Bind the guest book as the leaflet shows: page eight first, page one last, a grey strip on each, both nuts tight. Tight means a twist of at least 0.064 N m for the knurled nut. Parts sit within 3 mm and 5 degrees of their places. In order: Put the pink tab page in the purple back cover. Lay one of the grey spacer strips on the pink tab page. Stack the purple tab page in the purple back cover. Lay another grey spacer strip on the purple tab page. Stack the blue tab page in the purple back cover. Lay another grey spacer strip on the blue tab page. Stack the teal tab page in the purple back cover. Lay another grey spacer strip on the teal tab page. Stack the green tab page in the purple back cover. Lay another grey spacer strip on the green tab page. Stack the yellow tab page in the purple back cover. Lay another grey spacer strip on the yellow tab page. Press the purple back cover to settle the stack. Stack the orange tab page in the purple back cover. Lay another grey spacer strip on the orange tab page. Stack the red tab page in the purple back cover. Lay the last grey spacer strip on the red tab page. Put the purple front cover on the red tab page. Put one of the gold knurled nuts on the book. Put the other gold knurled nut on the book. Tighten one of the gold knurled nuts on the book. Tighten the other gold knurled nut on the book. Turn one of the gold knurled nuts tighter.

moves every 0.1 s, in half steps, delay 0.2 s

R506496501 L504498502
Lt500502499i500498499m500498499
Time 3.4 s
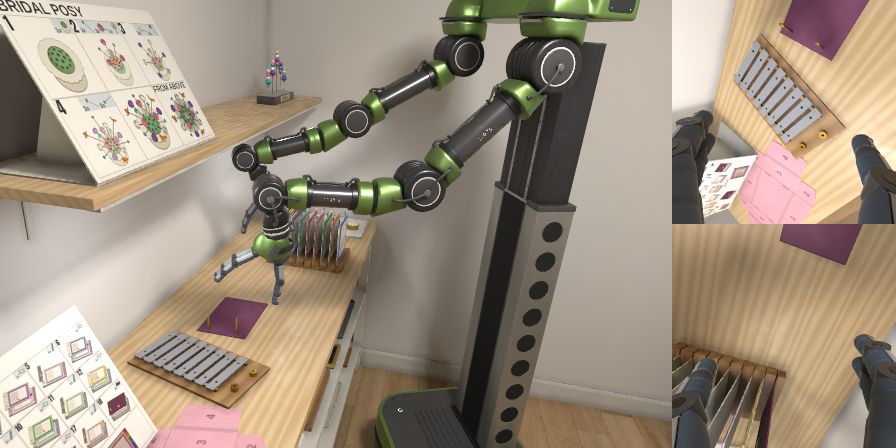C521 R453642609500600500402500481126t500425646i512574647m488574647e515556625 L455638505453588491586548517126t500575645i512426647m488426647e552576524

Lt500510495i500490495m500490495
Lt500520488i500480489m500480489
Lt500524484i500476485m500476485
Lt500519486i500481486m500481486
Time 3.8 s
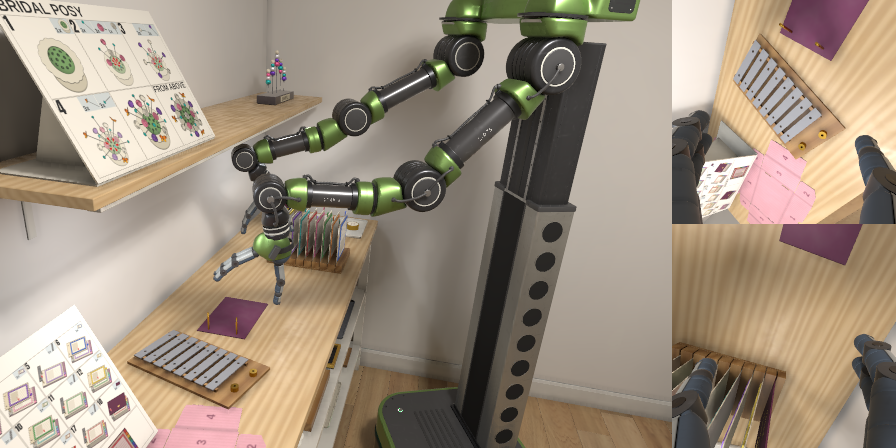C521 R453642608500600500402500481126t500425646i512574647m488574647e514554625 L455638506453588491586548517126t500581643i512421644m488421644e552576524

Lt500510491i500489491m500489491
hold
hold
hold
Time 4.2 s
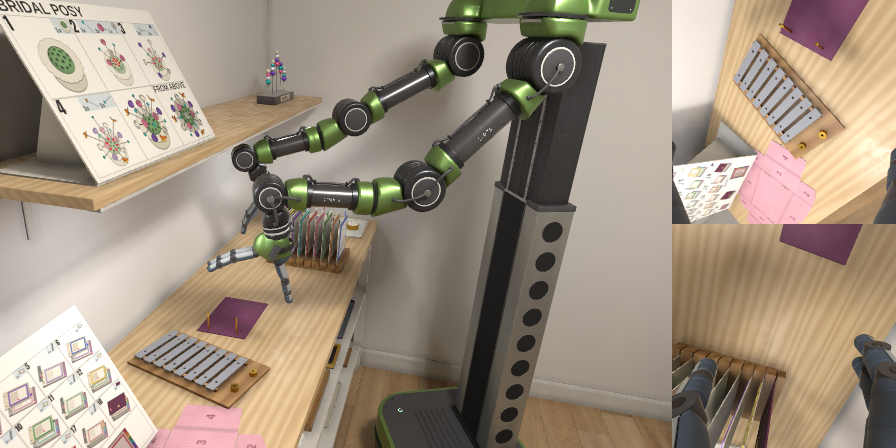C521 R453642608500600500402500481126t500425646i512574647m488574647e514554625 L455638506453588491586548517126t500602628i512399630m488399630e552576524

Rt500498499i500503499m500503499
Rt500490495i500510495m500510495
Rt500480488i500520488m500520488
Rt500476483i500524484m500524484
Rt500481486i500520486m500520486
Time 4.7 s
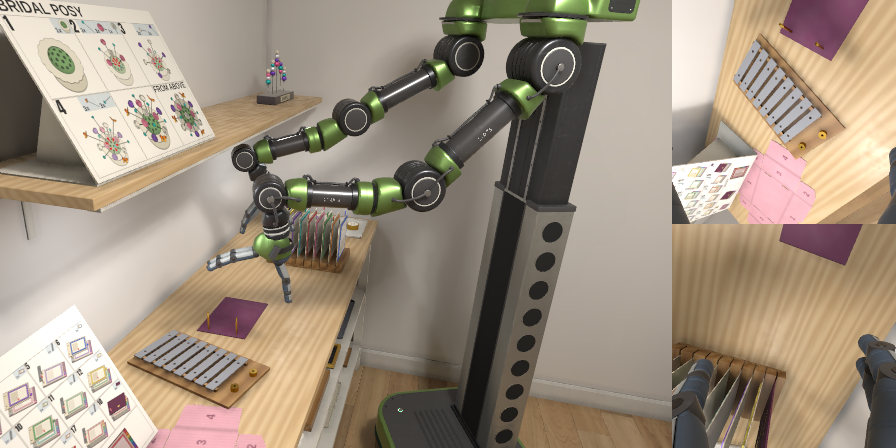C521 R453642608500600500402500481126t500420643i512579644m488579644e514554625 L455638506453588491586548517126t500601628i512398629m488398629e552576524

hold
hold
hold
R507496504502498501500t500501500i500499500m500499500 Lt500501500i500501501m500501501
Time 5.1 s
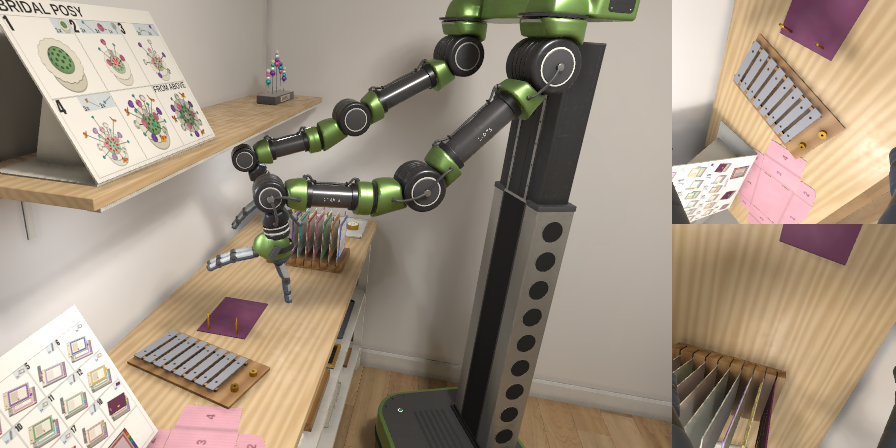C521 R453642608500600500402500481126t500397627i512602629m488602629e514554625 L455638506453588491586548517126t500601628i512398629m488398629e552576524

R507498504507492504500t500510507i500490506m500490506 Lt500490507i500511506m500511506
R506502501513484509500t500513509i500487509m500487509 Lt500487509i500513509m500513509
R503502499521476512500t500512508i500487508m500487508 L503498499t500490506i500513508m500513508
R498502499524470514500t500510507i500489507m500489507 Lt500492506i500511508m500511508
R495500502529466514500 Lt500487508i500512508m500512508
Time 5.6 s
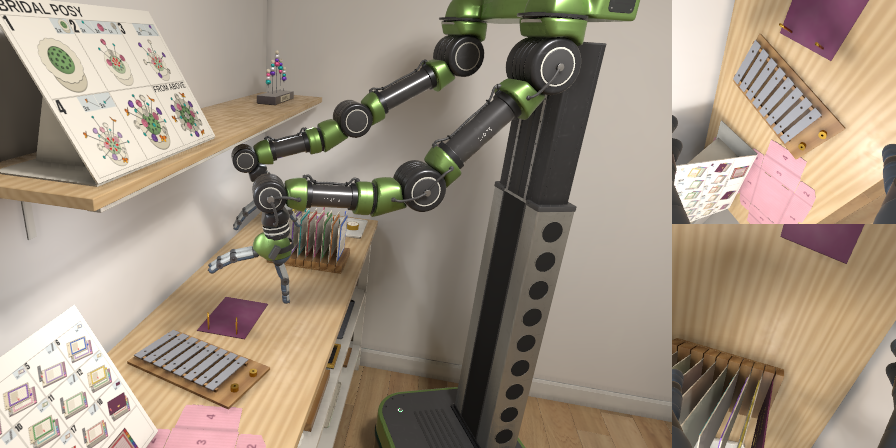C521 R453642609499600503403499477126t500405632i512594634m488594634e516556624 L455638506453588491586548517126t500594634i512406634m488406634e552576524

R493498501530464515500t500505503i500495503m500495503 Lt500488508i500513508m500513508
R490494502530464515500t500505503i500496503m500496503 Lt500487507i500514506m500514506
R489490504530464515500t500505503i500496503m500496503 Lt500488503i500514503m500514503
R488486505529464514500 Lt500488501i500511501m500511501
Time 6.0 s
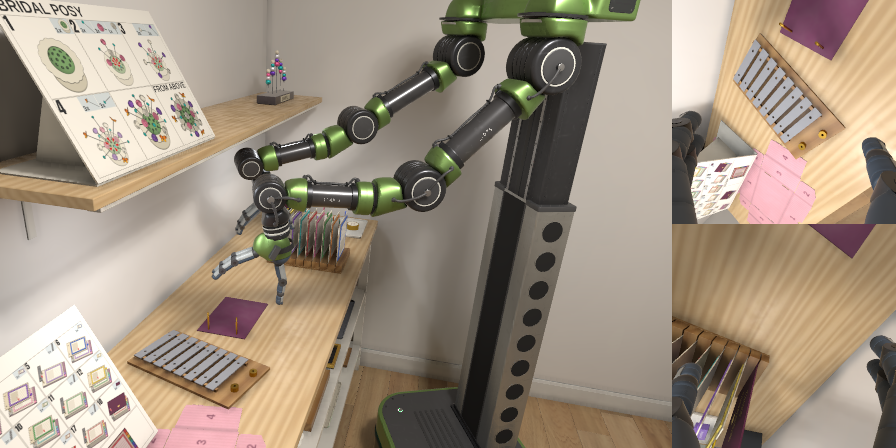C521 R451643609489598517409497459126t500414639i512584641m488584641e519559619 L455638505453588491586548517126t500581642i512420643m488420643e552576524

R488484505530464515500i500497501m500497501 L502496505500502500500t500488500i500512500m500512500
R489482508530466515500t500509504i500492503m500492503 L505490522497510501500t500488500i500512500m500512500
R490480511531466513500t500501500i500498501m500498501 L505484543494522504500t500488500i500512500m500512500
R496476518531466513500t500505502i500495502m500495502 L508476564489534504500t500488500i500512500m500512500
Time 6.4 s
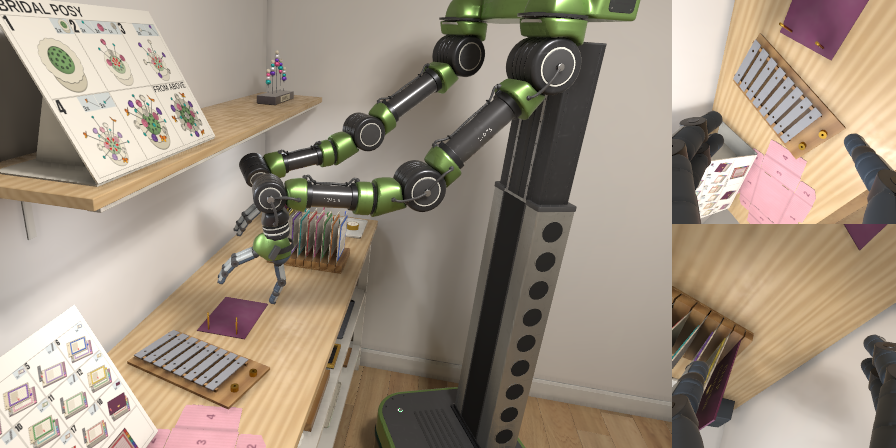C521 R448641610476592530420498440126t500419642i512580643m488580643e524564615 L455638505453588491586548516113t500566645i512436647m488436647e552576524

R500474522532466512500t500500501i500499501m500499501 L507472580488540505500t500488500i500512500m500512500
R509472531534466512500t500497499i500503499m500503499 L507466589487544505500t500488500i500512500m500512500
R516470539535468511500 L510466592487546505500t500488500i500512500m500512500
R531468551537468512500 L513466591487546505500t500488500i500512500m500512500
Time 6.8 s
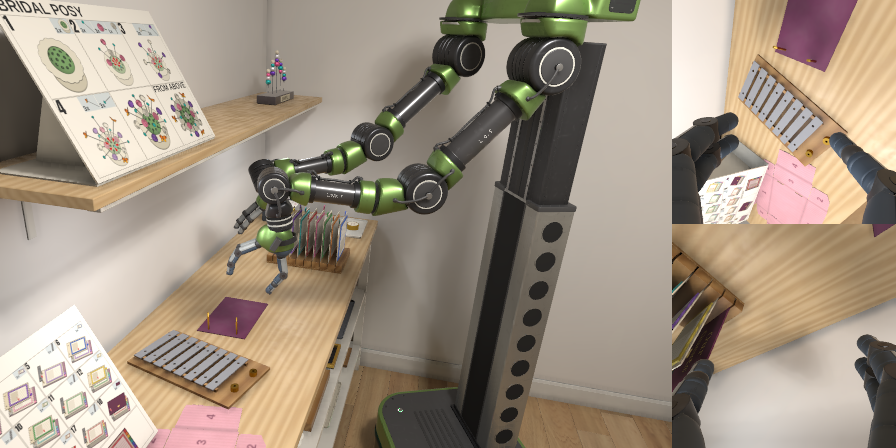C521 R446638612462583540433505426126t500424644i512575645m488575645e532571614 L456635514450587495587550500083t500551646i512451647m488451647e555579529

R543462562538470510500i500502499m500502499 L514466589487546505500t500488500i500512500m500512500
R560458572538472508500 L514466589487546505500t500488500i500512500m500512500
R575452582541474507500 L515464590487546505500t500488500i500512500m500512500
R585450589541474507500 L515462590487546507500t500488500i500512500m500512500
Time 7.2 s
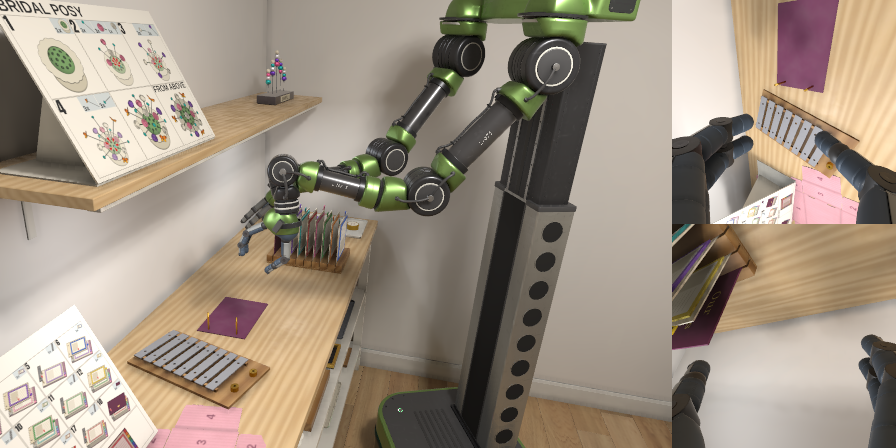C521 R449632620449572547448518416126t500420642i512579644m488579644e545583619 L457630530448585502582551473055t500537646i512465647m488465647e559582535

R593448591539474506500 L517462591487546507500t500496499i500503499m500503499
R598448591539474506500 L520462590487546507500t500486495i500511497m500511497
R600450590540476504500 L520462590486546506500t500497500i500502500m500502500
R601452588541478503500 L520462590486546506500t500488497i500510498m500510498
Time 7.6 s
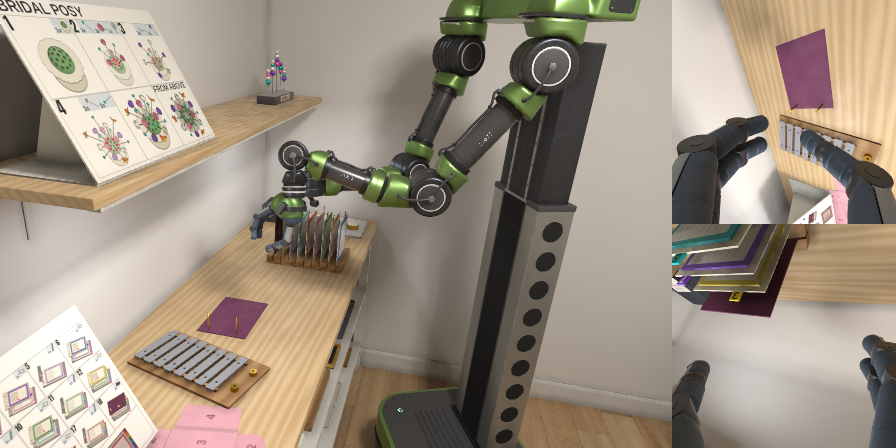C521 R462624634438559553461535415126t500420642i512579644m488579644e566595630 L459624545446584510569550449029t500524646i512477647m488477647e562585541

R602452587542478501500 L520462590486546506500t500502502i500500501m500500501
R603454580543478499500 L523460589486546506500t500494498i500505499m500505499
R601458575544480497500 L523460589486546506500t500505502i500498501m500498501
R595460565544480493500 L525460588486546506500i500498501m500498501
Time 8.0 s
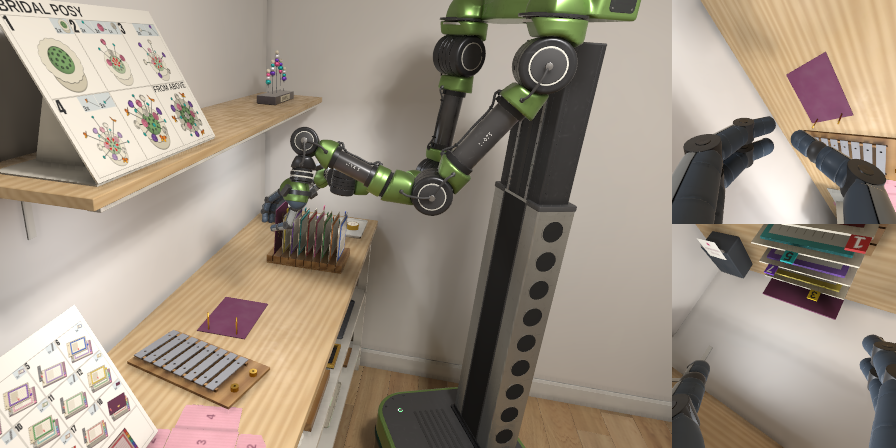C521 R479615649430545555472554421126t500420642i512579644m488579644e590600643 L462617561447583517551547428013t500515643i512484645m488484645e565586547

R589462555545482491500 L525460588487544507500
R581462545544482488500 L528458588487544509500t500502501
R573462536544484488500 L528458588487544509500
R567462531544484488500 L530456588485546508500
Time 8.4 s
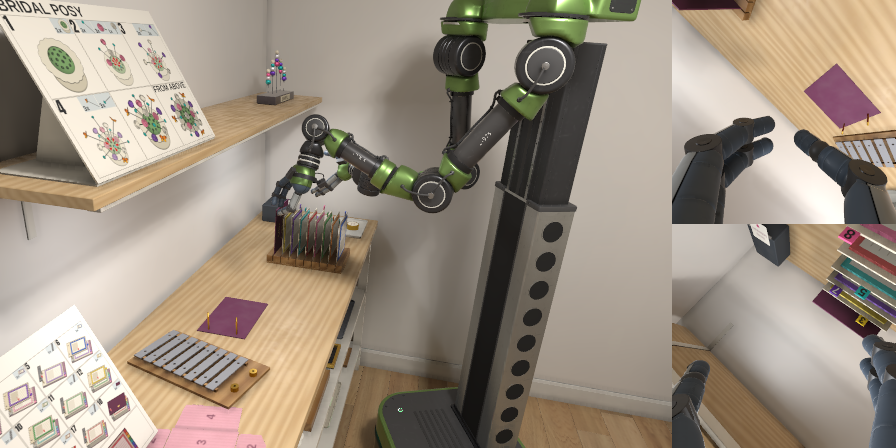C521 R495608661425534556483573434126t500420642i512579644m488579644e612598654 L466611576450583524528542414019t500519645i512483646m488483646e567586552

R562460524545486486500 L530456588485546508500
R558460518543486486500 L531456587485546508500
R554458513544488484500 L532458588485544508500
R553458511544488484500 L533456586485544508500
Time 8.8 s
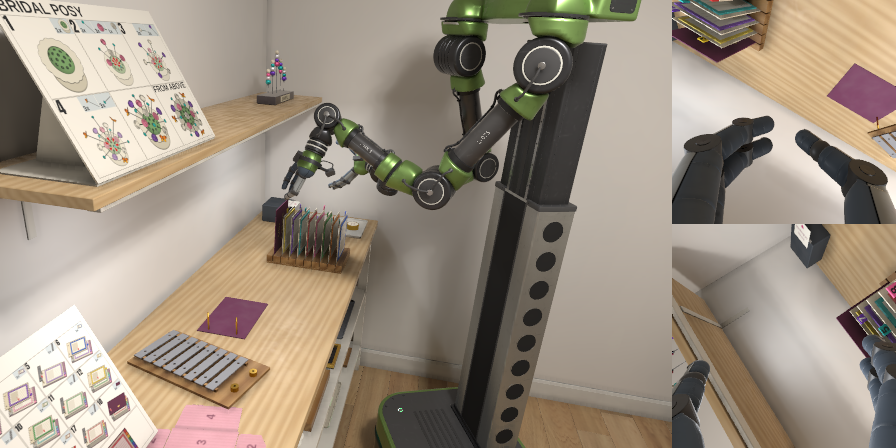C521 R506601667421525557495589454126t500420642i512579644m488579644e628592659 L471604592453583530502535406020t500520645i512482646m488482646e569586558

R550456507544488484500 L535456587487544509500
R549454504544488484500 L537456588487546509500
R547454501545488482500 L537454588486546511500
R546452498545490482500 L538454586484546510500
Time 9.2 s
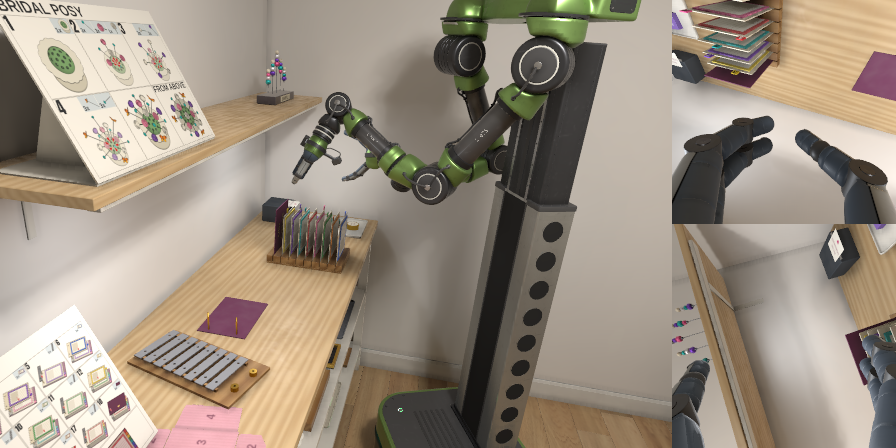C521 R515594669420519556507597478126t500420642i512579644m488579644e641585662 L476597607458584534476525406020t500520646i512482646m488482646e570585564

R545452495545490482500 L538454586484544510500
R546452494543492481500 L540454587484544510500
R545452491543492481500 L540454587486544511500
R544452488543492481500 L541456583486544511500
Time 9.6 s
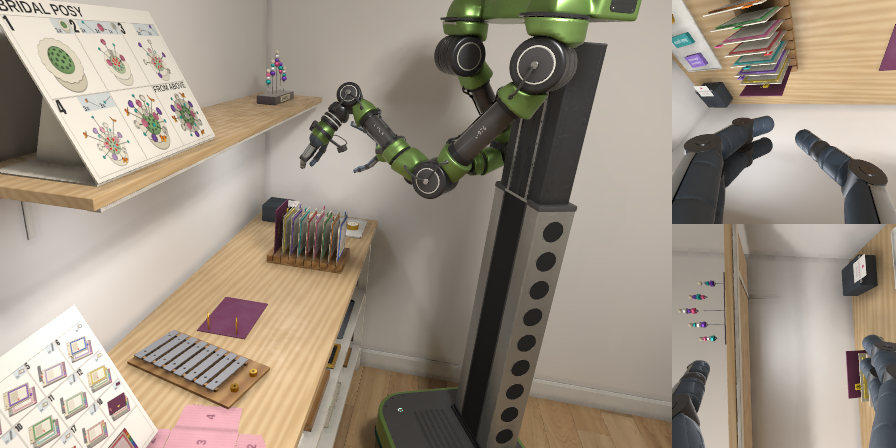C521 R522586669418513555518598504126t500420642i512579644m488579644e652577661 L482589622462585537450515415020t500520646i512482646m488482646e571583570

R542454487540492482500 L539456580486542511500
R536460486535494484500 L533462568487536509500
R529468487529496487500 L527470554490530506500
R518480491 L517480533494518504500
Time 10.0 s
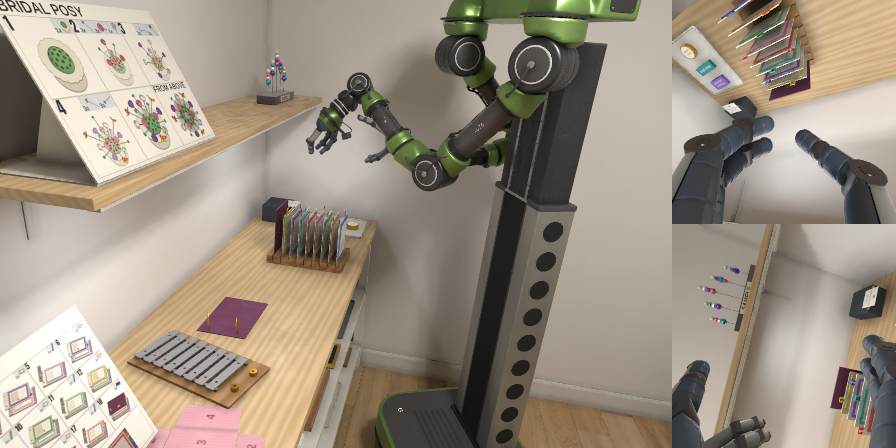C521 R529578668417509555529591529126t500420642i512579644m488579644e663568658 L489582637467586538429504429020t500520646i512482646m488482646e572580577

R510490494509498496500
hold
hold
hold
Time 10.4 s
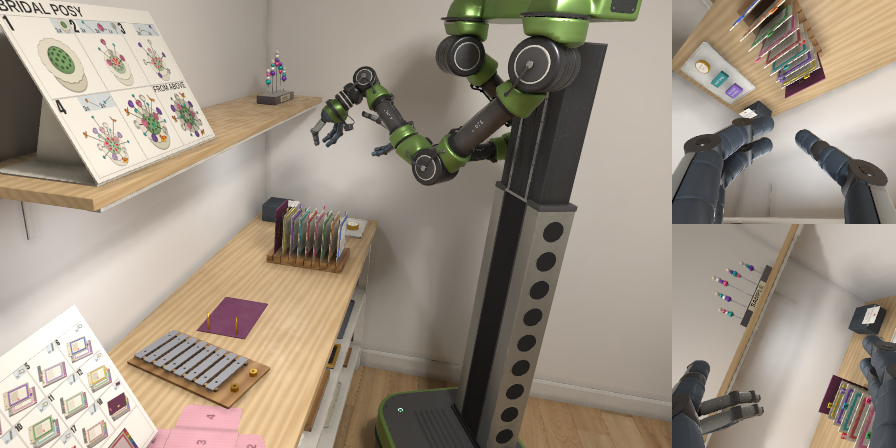C521 R533574667416507554534585541126t500420642i512579644m488579644e668563656 L492578644469587538421499439020t500520646i512482646m488482646e572577581

hold
hold
L504498497
L504498496
hold
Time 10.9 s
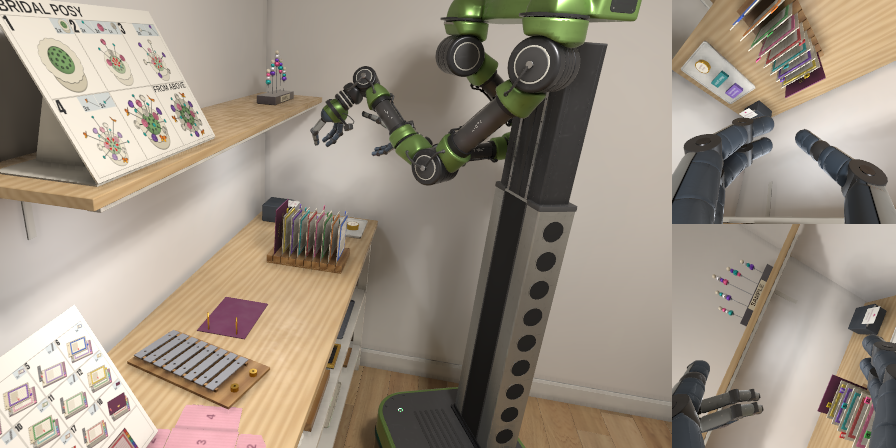C521 R533574667416507554534585541126t500420642i512579644m488579644e668562655 L492578644469587538421499439020t500520646i512482646m488482646e572577581

hold
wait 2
B502505497
B506514490
B510525483
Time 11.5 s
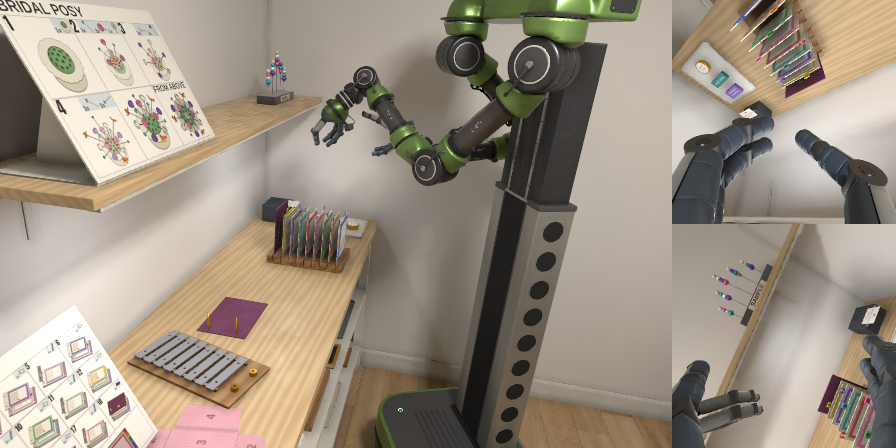C521 R533574667416507554534585541126t500420642i512579644m488579644e668562655 L492578644469587538421499439020t500520646i512482646m488482646e572578581

R500496487502500501500 B514535476
L498498486 B518544470
B522552464
B525557460
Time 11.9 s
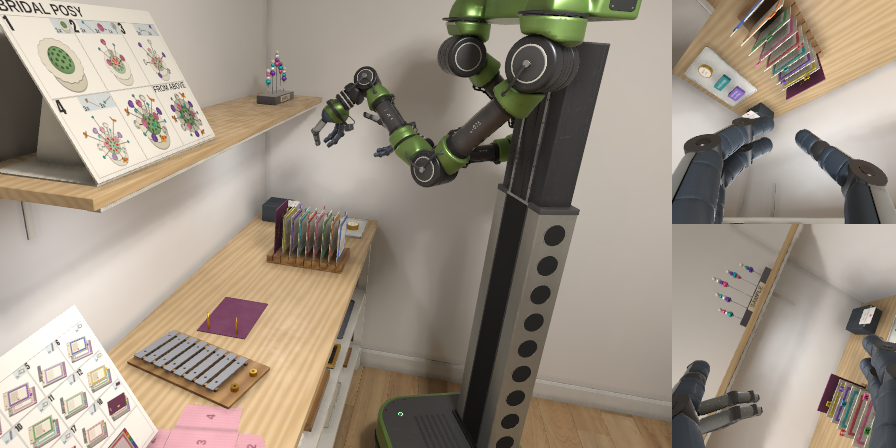C521 R534574663418507557535585539126t500420642i512579644m488579644e669562644 L493578641471587539418498443020t500520646i512482646m488482646e570578574

B527561457
B528564455
B529566455
B529565455
